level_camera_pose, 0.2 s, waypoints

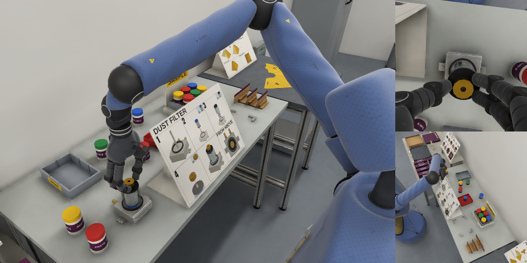R -204 640 667, 1 100 0, -52 0 -86, 31, tips 0 -26 176, 15 26 177, -15 28 178. Base. Camera 774, 1 56 83, 100 -1 0
R449660417501600500448500414031t500500500i500500500m500500500 B500500500

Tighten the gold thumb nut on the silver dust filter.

R449660417500600499483499401033t500499500m500501500
